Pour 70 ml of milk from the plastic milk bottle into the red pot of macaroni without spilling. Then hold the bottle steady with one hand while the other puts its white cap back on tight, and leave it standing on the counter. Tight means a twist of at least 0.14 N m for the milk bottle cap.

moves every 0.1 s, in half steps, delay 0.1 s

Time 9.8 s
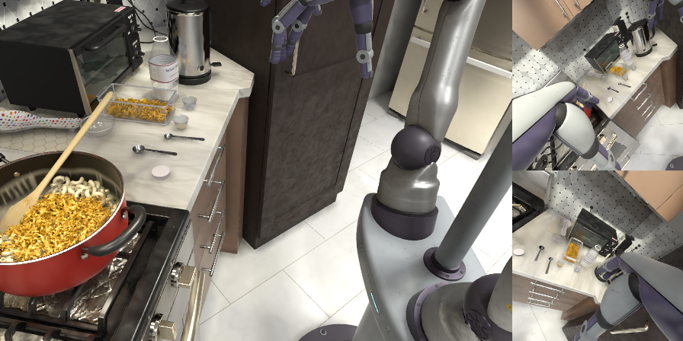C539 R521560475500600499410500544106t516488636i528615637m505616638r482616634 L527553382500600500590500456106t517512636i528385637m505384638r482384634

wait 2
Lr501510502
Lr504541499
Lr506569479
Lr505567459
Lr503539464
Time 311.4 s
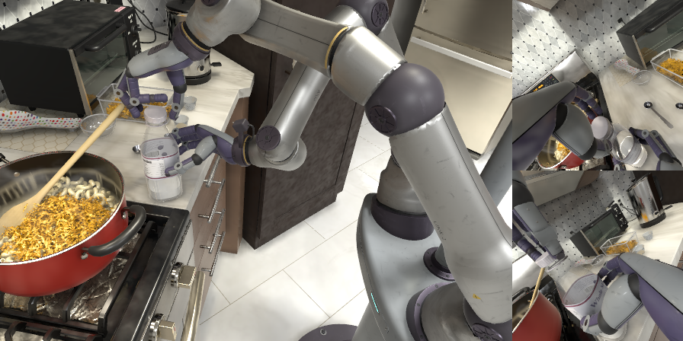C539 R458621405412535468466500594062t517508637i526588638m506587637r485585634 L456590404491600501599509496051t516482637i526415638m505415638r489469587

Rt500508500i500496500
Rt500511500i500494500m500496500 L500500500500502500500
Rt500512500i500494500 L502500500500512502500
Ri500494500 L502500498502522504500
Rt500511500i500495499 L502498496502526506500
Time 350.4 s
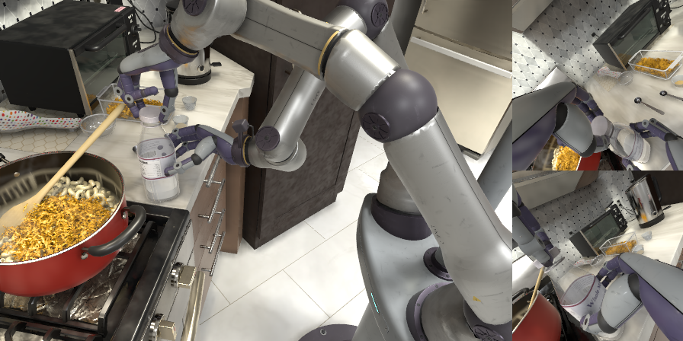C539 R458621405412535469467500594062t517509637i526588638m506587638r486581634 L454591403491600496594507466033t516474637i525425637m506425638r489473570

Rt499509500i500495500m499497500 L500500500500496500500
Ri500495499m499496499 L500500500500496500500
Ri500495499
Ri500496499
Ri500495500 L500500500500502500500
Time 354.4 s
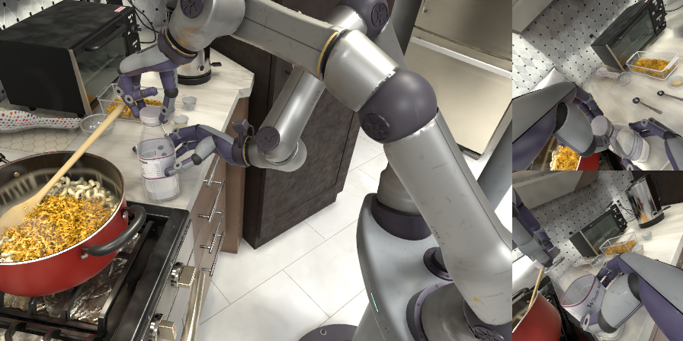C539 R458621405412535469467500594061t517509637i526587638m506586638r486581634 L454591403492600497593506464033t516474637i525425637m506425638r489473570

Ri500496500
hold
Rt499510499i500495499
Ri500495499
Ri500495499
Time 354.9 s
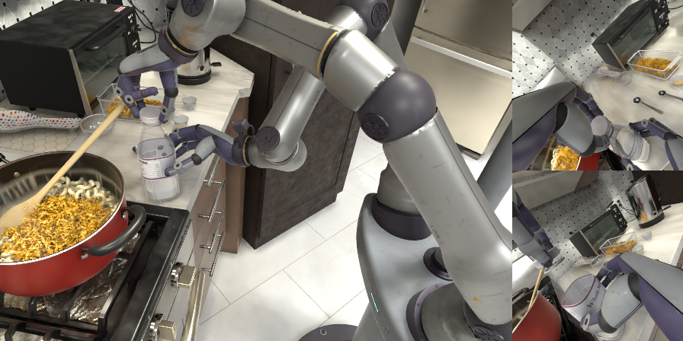C539 R458621405412535469466500594061t517509637i526587638m506587638r486581634 L454591403492600497593506465033t516474637i525425637m506425638r489473570

Rt499508500i500496500
Rt499506500i501497500
Rt499504500i500498500m500498500 Lt501473492i500511497m500512496
L500510500500508498500t502471491i500512496m500513495
Rt500506500i500497500 L500510500500514498500i500513496
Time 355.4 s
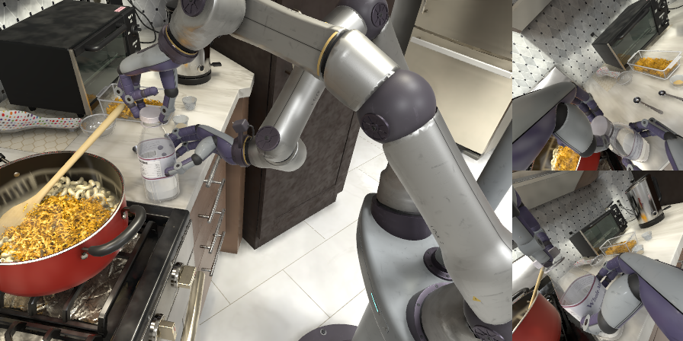C539 R458621405412535469467500594062t517509637i526588638m506587638r486581634 L455591403492600497593506463033t516474637i525425637m506425638r489473570

Rt500508500i500496500m500497499 L500510500500518496500
Rt500509500i500495500 L500510500500518496500
Ri500495500 L500510498500518496500
Rt499509500 L500510500498520496500t498471492i500513497
L500510500498520498500
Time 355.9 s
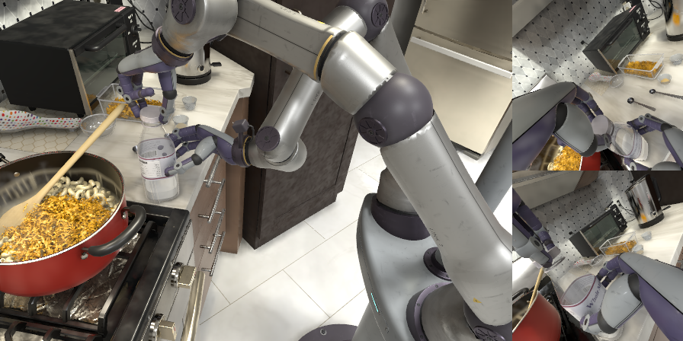C539 R458621405412535469467500594062t517509637i526587638m506586637r486581634 L454591403493600498586505448032t520474637i525424637m505426638r489473570

L500512500500520498500t495471491i500514497
L500512500500520496500
L502510502500518496500
Rt499510500 L502512500500520496500
Rt500506500i500496500 L502512500498520496500
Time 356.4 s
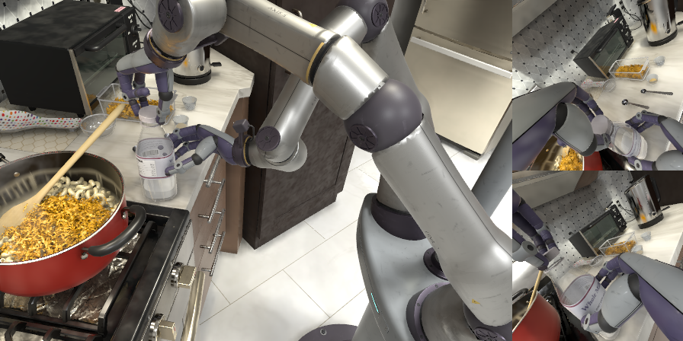C539 R459621405411535469467500594059t516511637i526587638m505585637r486581634 L454591403493600500576505435032t519473637i525423637m506425638r489473570

Rt500504500i500498500r500501500 L502512500498512496500t496473491i500515496
Rt500502500m500500501
Rt501501500i500499500
Rm500501501
Rt501503500i500498500
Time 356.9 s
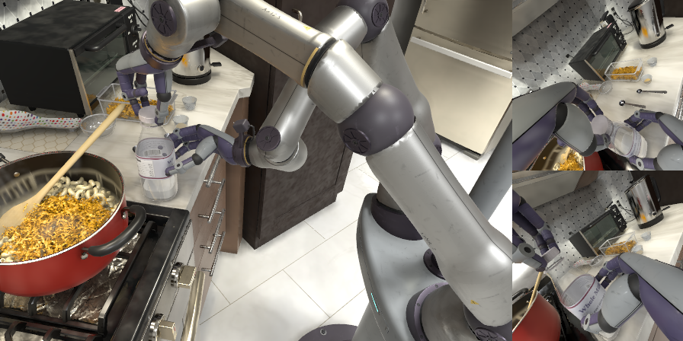C539 R459621405412535469467500594061t517509637i526588638m505586638r485582634 L454591403494600500573505432032t518473637i525424637m505424638r489473570

Rt501505500i500495500m500499500r500499500 L502510500
Rt501508499i500494499m500498499 L502510500
hold
hold
Rt500506500i500497500m500499500
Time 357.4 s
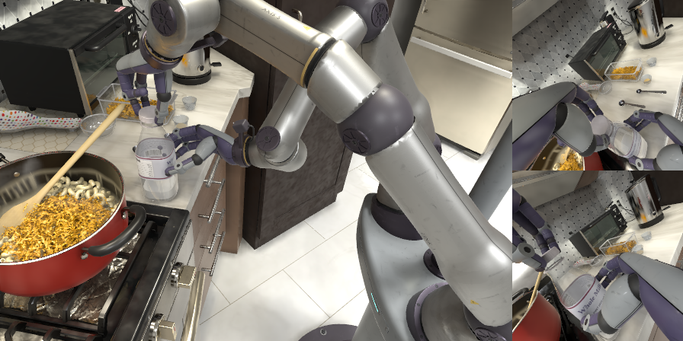C539 R459621405412535469467500594060t517510637i526588638m506585638r486581634 L454591403494600500573505432032t517473637i525424637m506424638r489473570

Rt500504500i500498500
Rt500501500i500499500m500499500
Rt500499500i500501500m500501500r500501500 Li500514496
Rt500499500r500502500 Li500514496
Rt500498500i500502500m500503500r500503500 Li500514496
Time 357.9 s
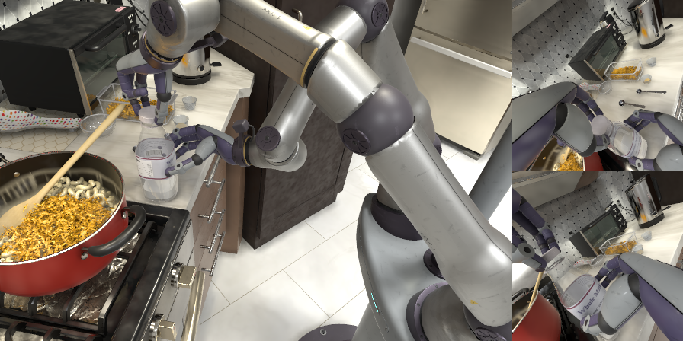C539 R458621405412535469467500594063t517508637i526589638m505586638r485582634 L454591403494600500573504432032t516473637i525424637m505424638r489473570

Rt500498500i500502500m500503500r500503500 Li500513497
Rt500495500i501506500m500507500r499507500
Rt500491500i501511500m500514500r499516500
Rt500490500i501513500m500516500r498519500
Rt500495500r499515500
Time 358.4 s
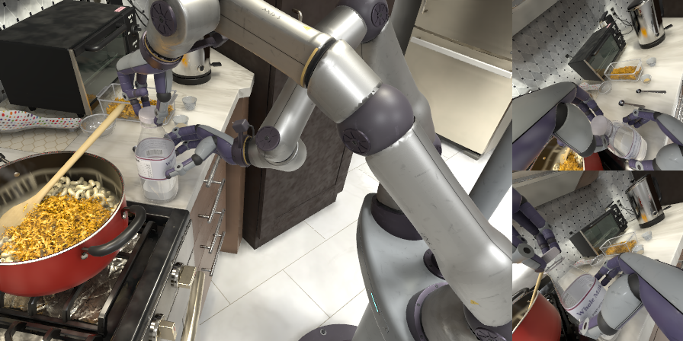C539 R458621405412535469466500594086t516498637i527601638m505601638r484598634 L454591403494600500573504432033t515473637i525424637m506424638r489473570

hold
hold
Ri500501500 Lt501472492i500513497
hold
hold
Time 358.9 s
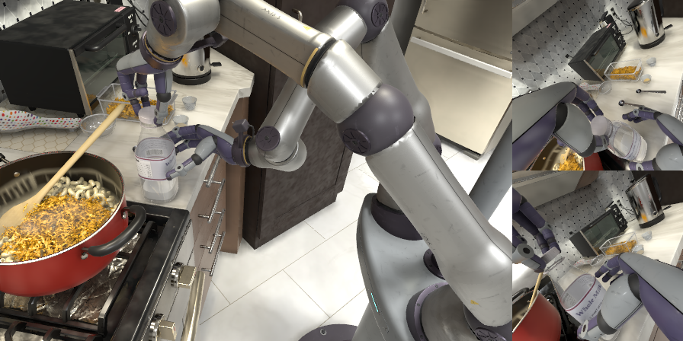C539 R458621405412535469466500594092t516497637i527605638m505606638r483606634 L454591403494600500573504432033t515474637i525425637m505424638r489473570

hold
Lt502471491i500513497
hold
R498500500
R494500498
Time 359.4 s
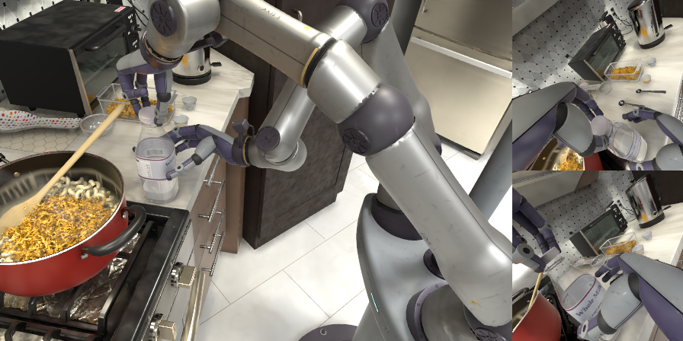C539 R458621405412535469466500594092t516497637i527605638m506606638r483606634 L454591403494600500573504432033t515474637i525425637m506424638r489473570

R488500495
R486500495
R484500495
R486500495
R488500497
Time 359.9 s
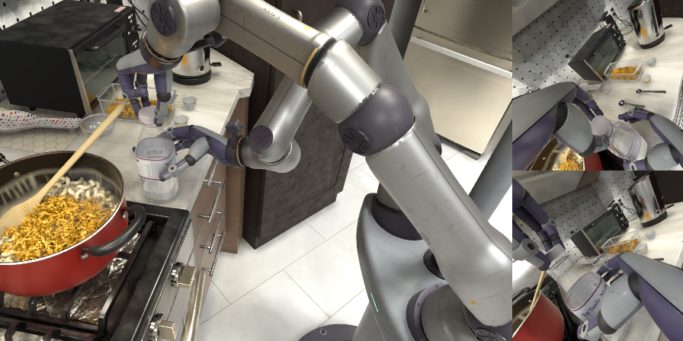C539 R455621403412535469466500594092t516497637i527605638m505606638r483606634 L454591403494600500573504432033t515474637i525425637m505425638r489473570

R494500498 Lt503471491i500513496m500514496
hold
hold
hold
R498500496500512500500t500497500i500503500m500503500r500503500
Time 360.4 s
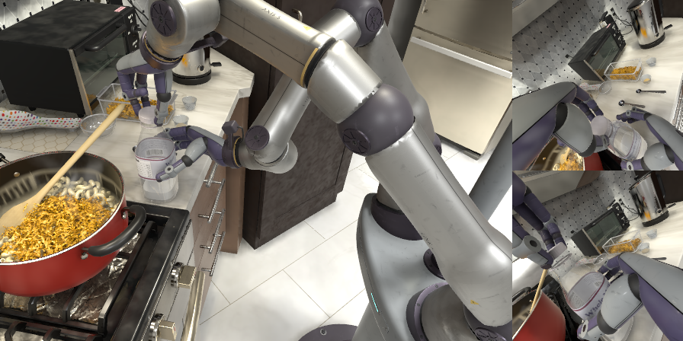C539 R454621403412535469466500594092t516497637i527605638m505606638r483606634 L454591403494600500573504431033t515474637i525425637m505425638r489473570

R498500494500526500500
R497500490500530500500
R498500492500530500500
R498500492500530500500
R498502496500530500500
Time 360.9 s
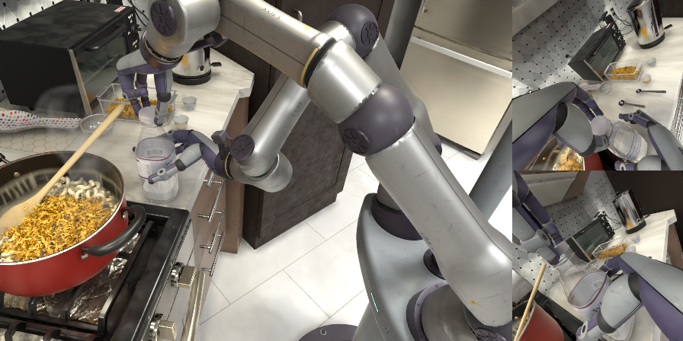C539 R453621402407535493493500600098t516494637i528608638m505609638r483609634 L454591403494600500573504431033t515474637i525425637m505425638r489473570

R498502494500530500500 Lt504471491i500513497
R500500494500528500500
R500500498500518500500
hold
R498500500
